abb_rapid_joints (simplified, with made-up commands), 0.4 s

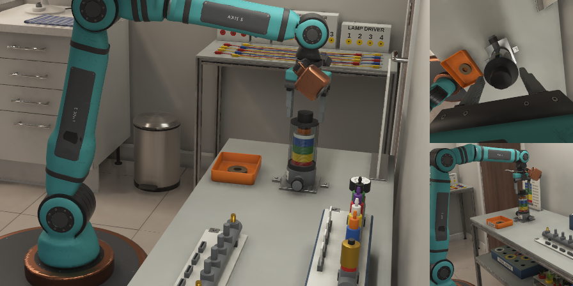R joints -18 6 93 0 81 110, 687 202 197, 0 0 -100, 100 -5 0, 76. Camera 1161 -1556 767, -36 87 -34, 92 39 2
MoveAbsJ [-17.8,6.0,93.2,0.0,80.7,110.4], v10, fine, tool0;
g_MoveTo 76.2;

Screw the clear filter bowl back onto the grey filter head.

MoveAbsJ [-17.9,5.8,91.2,0.0,82.9,111.3], v40, fine, tool0;
g_MoveTo 80.0;
